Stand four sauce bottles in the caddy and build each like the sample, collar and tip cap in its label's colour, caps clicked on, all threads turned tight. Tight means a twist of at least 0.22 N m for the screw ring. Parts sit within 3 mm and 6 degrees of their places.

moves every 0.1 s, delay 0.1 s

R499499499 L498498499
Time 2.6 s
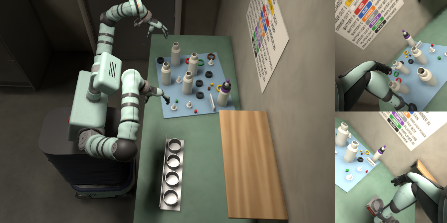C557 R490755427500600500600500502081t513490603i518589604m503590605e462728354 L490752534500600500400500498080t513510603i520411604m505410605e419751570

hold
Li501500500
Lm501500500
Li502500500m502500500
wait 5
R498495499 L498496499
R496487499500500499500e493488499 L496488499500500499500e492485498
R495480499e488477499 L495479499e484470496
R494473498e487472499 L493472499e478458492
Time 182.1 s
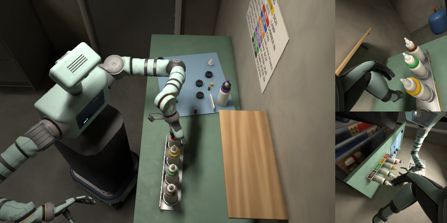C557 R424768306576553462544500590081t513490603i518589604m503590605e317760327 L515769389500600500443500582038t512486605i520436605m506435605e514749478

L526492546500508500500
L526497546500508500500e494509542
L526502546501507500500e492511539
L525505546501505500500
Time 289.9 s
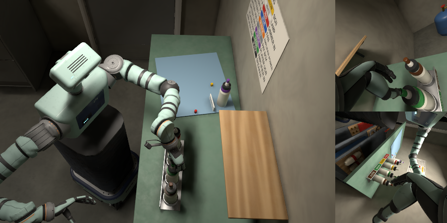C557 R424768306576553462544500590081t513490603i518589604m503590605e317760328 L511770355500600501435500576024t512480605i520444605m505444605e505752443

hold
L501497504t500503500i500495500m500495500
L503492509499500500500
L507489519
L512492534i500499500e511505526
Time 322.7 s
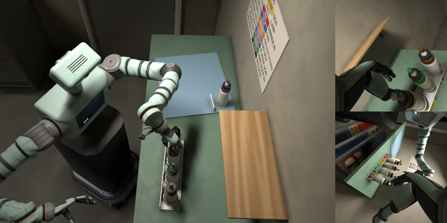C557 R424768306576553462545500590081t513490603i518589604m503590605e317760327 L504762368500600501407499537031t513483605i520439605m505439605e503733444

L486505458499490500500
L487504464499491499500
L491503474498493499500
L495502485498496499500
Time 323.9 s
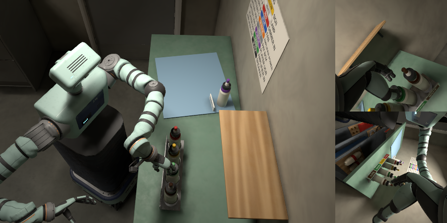C557 R427767304577553464542501591081t513490603i518589604m503590605e318760321 L499765348500600499401500517031t513483605i520439605m505439605e487732424

L497500496501500500500 B505454540
B506447547
B507442551
B507440552
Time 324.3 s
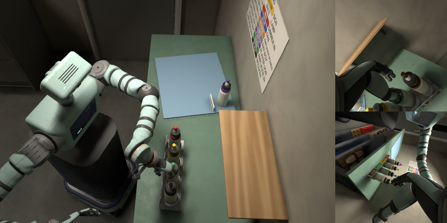C557 R434768290581553474530500595081t513490603i518589604m503590605e326760291 L500765342500600500400500505031t513483605i520439605m505439605e479733416

L501498503 B507442551
B507447547
B505455540
B504465531
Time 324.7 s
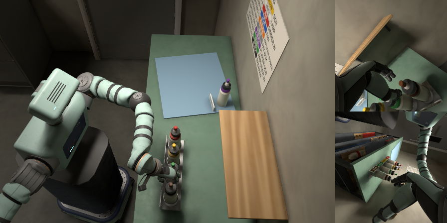C557 R446768276584553487516500599081t513490603i518589604m503590605e339760262 L504765336500600501400500490031t513483605i520439605m505439605e472732409

B502477520
B501490509
hold
hold
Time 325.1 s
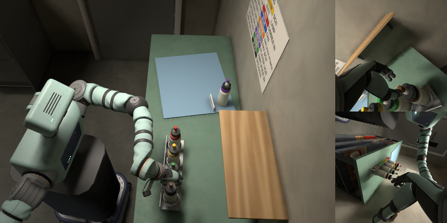C557 R451768272584553491511500599081t513490603i518589604m503590605e343760255 L505765336500600500401500485031t513483605i520439605m505439605e471732407

hold
hold
hold
hold
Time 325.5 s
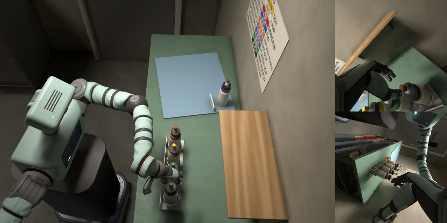C557 R451768272584553491511500599081t513490603i518589604m503590605e343760255 L505765335500600500401500485031t513483605i520439605m505439605e470732406

hold
hold
hold
R505501503t500502501i500498501m500498500 L497490494t500502500i500498500m500498500
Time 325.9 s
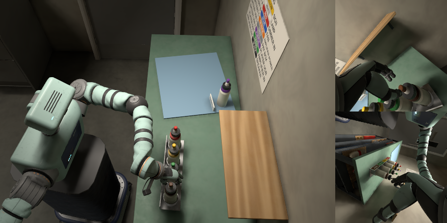C557 R451768272584553491511500599081t513490603i518589604m503590605e343760255 L505765336500600500401500485031t513483605i520439605m505439605e470732406

R511503506t500505501i500495501m500495500 L495481487500501500500t500507500i500492500m500493500
R515504508m500495500 L490473484t500512500i500488500m500488500
R518505510t500505500i500495500m500495500 L485467487
R521507511t500505501i500498501m500499500 L484465499
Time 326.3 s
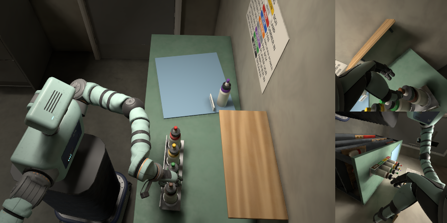C557 R457770275584553491511500599078t513494604i518584605m503585605e349757253 L502756330500600501401500486048t512490605i520430605m505430605e464726399

R524508513t500515501i500491501m500496500 L488469512
R527509516t500501500i500499500m500498500e527479494 L498481518
R530510517e533478495 L507494519500499500500
R530510516e535485496 L511510514500498500500
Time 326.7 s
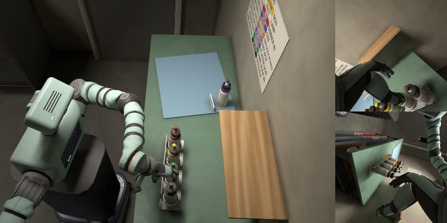C557 R468775280584553491511500599066t513502605i518579606m503582605e361748250 L500746334500600500401500486055t512495605i520427605m505427605e465721404

R528510514e535493497 L511522508500498500500
R528510517t500498500e535507496 L509530504500497500500
R528511525 L506536502500496500500
R525512535 L503534502500496500500
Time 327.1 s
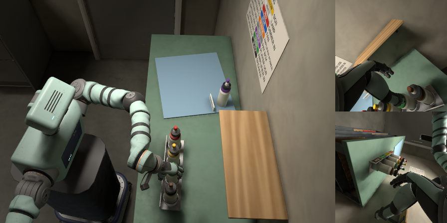C557 R482780287584553491511500599072t513497605i518581606m503582605e376750248 L505757337500600500402500482055t512495605i520427605m505427605e469728406

R518511543500499500500 L501527503500497500500
R510508547 L499515502
R502506549 L498505502
R497505550500499500500
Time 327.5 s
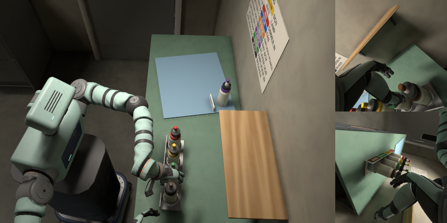C557 R490786304584553491510500599072t513497605i518582606m503582605e390755249 L506768337500600500402500478055t512495605i520427605m505427605e470732406

R496505549
R497506548
R497505546
R500507541
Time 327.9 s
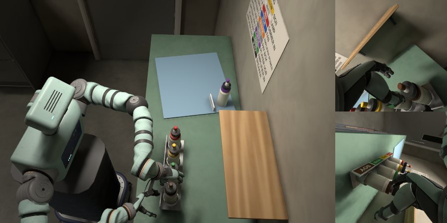C557 R489789325584553492510500600072t513497605i518582606m503582605e404769254 L506768337500600500402500479055t512495605i520427605m505427605e470733406

R505511535
R512515524
R517518510
R519518502
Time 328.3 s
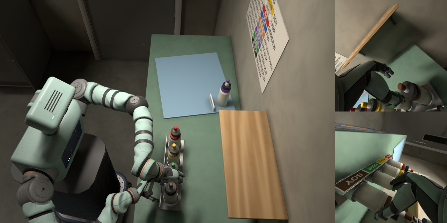C557 R493795338584553492510500600072t513497605i518582606m503582605e413780261 L506768337500600500402500479055t512495605i520427605m505427605e470732406

R517516500
R515513500
R513511500
R510509500
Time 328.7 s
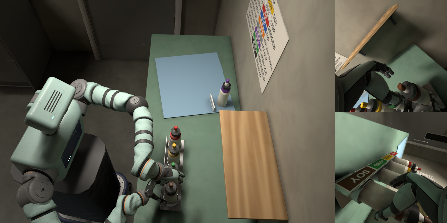C557 R501803337584553492509500600072t513497605i518582606m503582605e415783264 L506768337500600500402500479055t512495605i520427605m505427605e470732406

R508507500
R505504500
hold
hold
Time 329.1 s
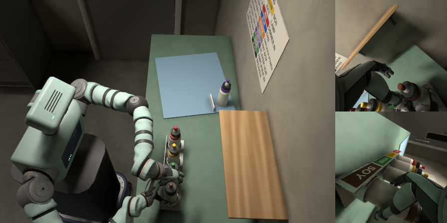C557 R505806337584553492509500600072t513497605i518582606m503582605e416783265 L506768337500600500402500479055t512495605i520427605m505427605e470732406

hold
hold
R499498501t500502500i500498500m500497500 L499506501499494500500
Rt500505500i500496500m500495500 L499514501499488500500
R499498500m500495500 L499518501500485500500
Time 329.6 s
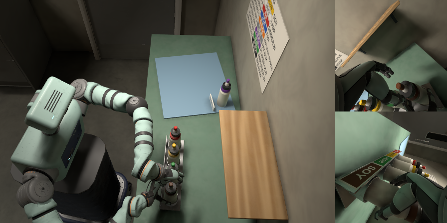C557 R505806337584553492510500600068t513499605i518579606m504579605e416783265 L506771337500600500405500470055t512495605i520427605m505427605e470733404

Rt500504500i500496500m500495500 L499519501500484500500
R499498501t500504500i500496500m500495500 L499519501500484500500
Rt500504500m500495500 L499519502500485500500
Rt500504500i500496500m500495500 L498516502500487500500
